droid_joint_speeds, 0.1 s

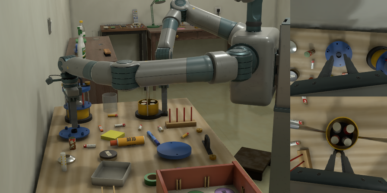R joints 113 12 -122 119 -81 56 81, 461 -11 38, -1 0 -100, 30 -95 -1, 21. L joints 90 40 -91 67 90 -89 -111, 739 366 63, 0 -1 -100, 66 -75 0, 42. Torso joints 616. Base. Camera -194 1785 688, 37 -88 -30, -92 -38 -3

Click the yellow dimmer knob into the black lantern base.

[-0.03, -0.01, -0.02, -0.02, -0.04, -0.02, 0.01, 1.00, 0.00, 0.00, 0.00, 0.00, 0.00, 0.00, 0.00, 0.68, 0.000, 0.000, 0.000, 0.00]
